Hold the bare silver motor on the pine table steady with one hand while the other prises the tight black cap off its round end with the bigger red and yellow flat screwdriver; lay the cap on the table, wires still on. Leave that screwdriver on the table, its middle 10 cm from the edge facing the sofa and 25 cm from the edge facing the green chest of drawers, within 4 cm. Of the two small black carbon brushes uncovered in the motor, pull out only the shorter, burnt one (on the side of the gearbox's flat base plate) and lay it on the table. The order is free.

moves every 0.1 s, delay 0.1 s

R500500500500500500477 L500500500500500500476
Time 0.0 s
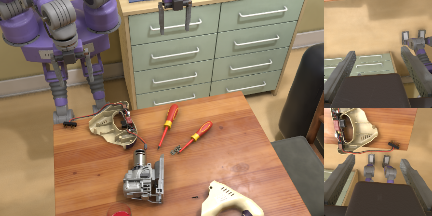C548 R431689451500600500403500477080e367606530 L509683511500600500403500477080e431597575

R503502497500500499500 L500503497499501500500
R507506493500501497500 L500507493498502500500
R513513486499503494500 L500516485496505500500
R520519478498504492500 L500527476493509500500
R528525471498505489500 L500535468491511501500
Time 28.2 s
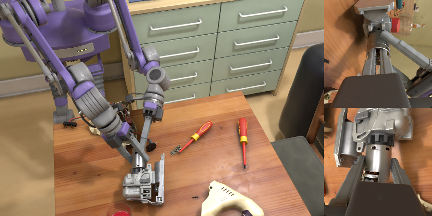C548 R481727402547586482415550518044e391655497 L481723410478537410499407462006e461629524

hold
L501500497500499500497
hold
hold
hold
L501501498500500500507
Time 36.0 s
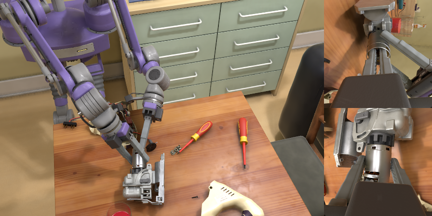C548 R481727402548586482416551517044e391654497 L481723410478538410498408461005e461629524

hold
L501500498500500498500
L500500498500501495500
L500500498500503493500
L500499499500504491500
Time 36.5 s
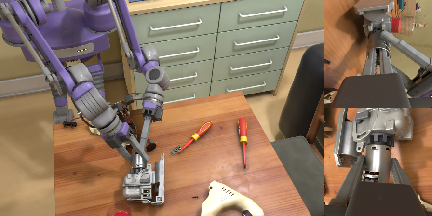C548 R481727402548586482416551517044e391654497 L481723410479539410495408461005e461629524

L501499499500504490500
L500499499500504489500
L500499499500504489507
L500498499500504490500
L500498499500503491500
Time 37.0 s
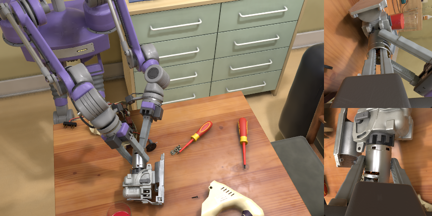C548 R481727402549586483416551518044e391654497 L481723410479544412477411461007e460627525

L501498499499502493507
hold
L501500499499501499507
hold
hold
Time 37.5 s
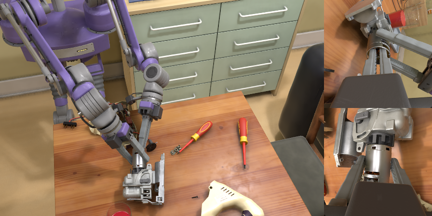C548 R481727402548586483416551517044e391654497 L481723410480545413468413462005e459626525

L501499498500499499500
hold
hold
hold
L500500500499498501510
L499499501499497503507
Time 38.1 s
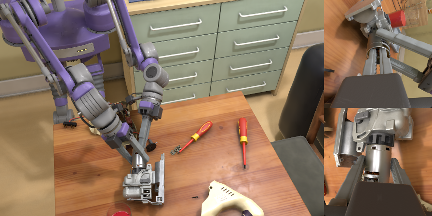C548 R481727402548586483416551517044e391655497 L481723410480546413467413462005e459626526

L499499502499496505500
L499498502498495506500
L499498503498495507500
L498498503499495509500
L499499503499495510500
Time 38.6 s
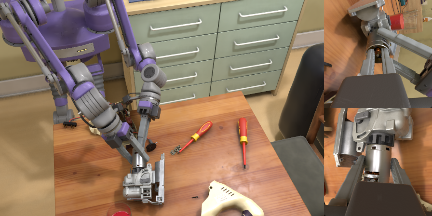C548 R481727403548586483415551517044e391654497 L480723410482542411479410462012e459626525

L499499502499496510500
L499500501499497509500
L499500500500497507500
hold
hold
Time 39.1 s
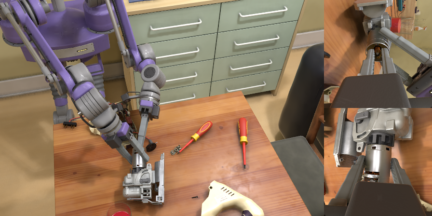C548 R480727403548586483415551517044e391654497 L479722411482538409497408461012e459627525

hold
L500500501500500500497
hold
hold
hold
L501500500
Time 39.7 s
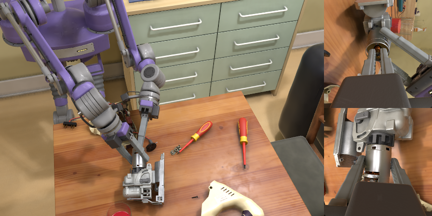C548 R480727403548586483415551517044e391654497 L479722411482538409498408461008e459627525

L502500500
L503500499
L503500499
L503500499
L502501497
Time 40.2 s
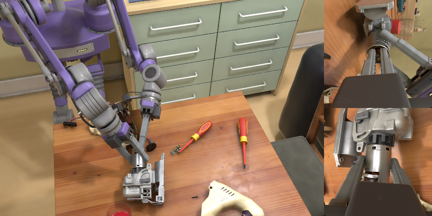C548 R480727403548586483415551517044e391654497 L481722411482538409498408461008e460627525

L502501496
L502501496
L502501496
L502501497
hold
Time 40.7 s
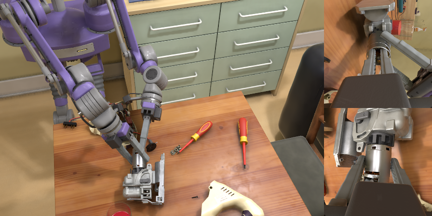C548 R481727402548586483416551517044e391655497 L481723410482538409498408461008e460628524

hold
L502500497500499500497
hold
hold
L502501498
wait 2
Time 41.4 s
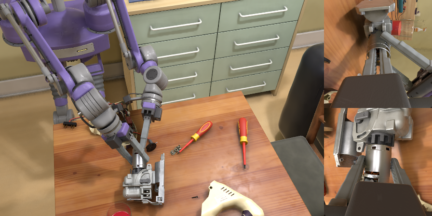C548 R481727402548586483416551517044e391655497 L481723410482538409498408461005e460628524

L502500498500500500505
hold
L501500498
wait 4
L500500499
L499499500
L499498503
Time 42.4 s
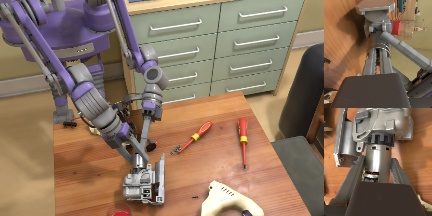C548 R481727402548586483416551517044e391654497 L481723410481539410498408461005e460628524

L498497505
L497496507
L497495509
L498496509
L499496509
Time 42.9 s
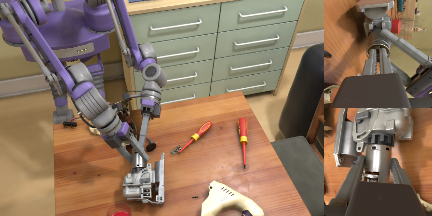C548 R480727403548586483415551517044e391654497 L480722412482539410498408461005e460626525

L499497508
L499498507
hold
L499499501
hold
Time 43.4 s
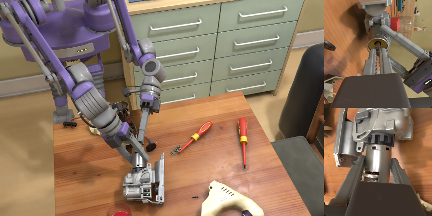C548 R480727403548586483415551517044e391654497 L480720416482538409498408461005e459624527

hold
L500498504
L500497508
L503497512504500500500
L506498516509501499500
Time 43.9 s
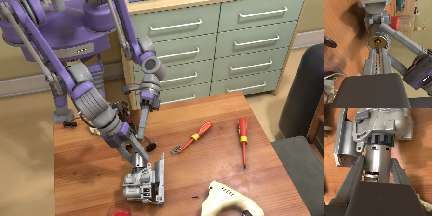C548 R480727403548586483415551517044e391654497 L480720418482539410498408461005e459623528

R500500501499500501500 L511500518516503499500
R500501501498500501500 L516503518523503500500
R500503502496500501500 L519506519526503499500
R499505504494500500500 L520509519527504499500
R499507505492500500500 L520510519528504499500
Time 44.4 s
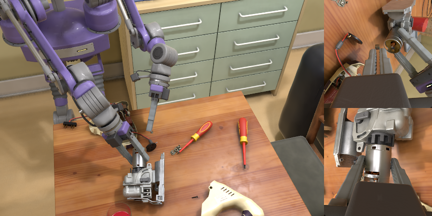C548 R480729404548585478415551514044e391651498 L488721428479570432494429430005e458616536

R499508506491500501500 L520512519528504499500
R499508506491500501500 L519514518526503499500
R499508505491500500500 L518516517525503499500
R499507505492500500500 L517518518526504499500
R499505505493500501500 L517519517525504499500
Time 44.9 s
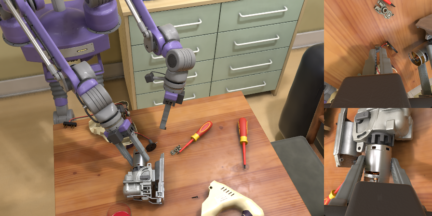C548 R480734406549579463416554505044e390643502 L499729438477594476487473405005e462622531

R499504504493500501500 L514520514520503499500
R500504503493500500500 L509520510514502499500
R499503503495499500500 L504519505507501499500
R499503503496499499500 L501517501
R500502502497500497500 L500513500
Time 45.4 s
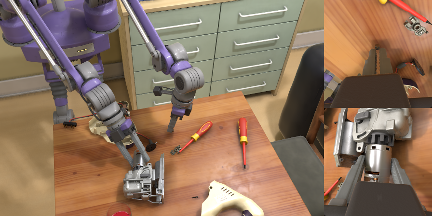C548 R480737407547575454415552498044e392642504 L504740444478597504483500401005e468637521

R500501501499501497500 L500508500
L500505500
hold
L499501500
hold
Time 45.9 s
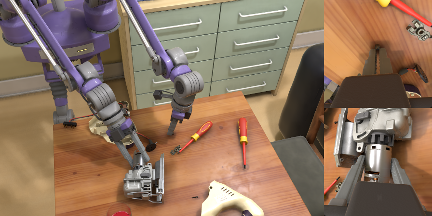C548 R480738408547574452415552497044e392642504 L504743444478597504483500401005e468639520

hold
R500499500500500499500 L500500500
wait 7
R500500500500500500513 L500500500500500500517
hold
hold
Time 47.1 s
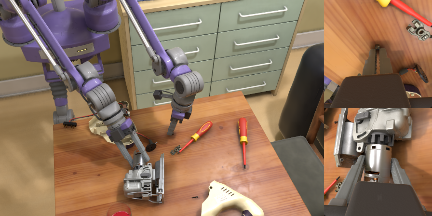C548 R480738408547574452415552497050e392642504 L504743444478597504483500401008e468639520

hold
hold
R500500501500500499500 L500499500
R499499502500500498500 L500496500500500500540
R496494505 L500487500500500500540
R492488508500500499523 L500478500500500500540
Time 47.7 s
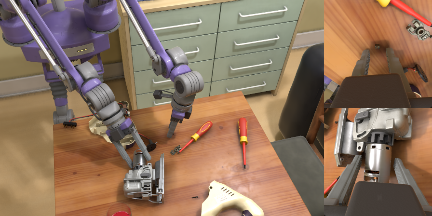C548 R480738408548573452415553497057e392641504 L504742444478597504483500401036e468638520

R489482511 L499469500500500500529
R488476512 L499462500
R488469511 L500456500
R489463510 L500455501
R490460509 L500465501
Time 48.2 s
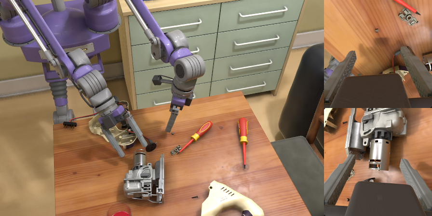C548 R474726414549573452416554497080e386630510 L504724443478597504483500401080e465631524

R492462508 L500478500
R495472505 L500490499
R497483503
R499492501
L500500500
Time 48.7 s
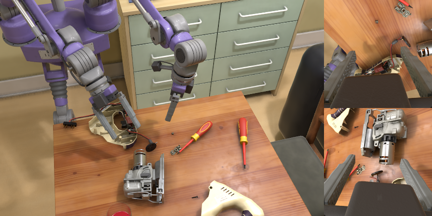C548 R470709417549573452416554497080e379619517 L504713444478597504483500401080e464628527

hold
hold
hold
hold
hold
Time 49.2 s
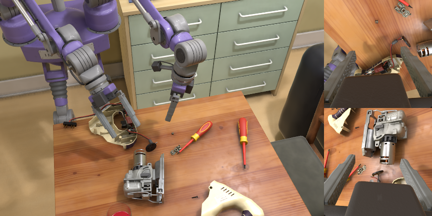C548 R470709417549573452416554497080e379619517 L504713444478597504483500401080e464627527

hold
hold
hold
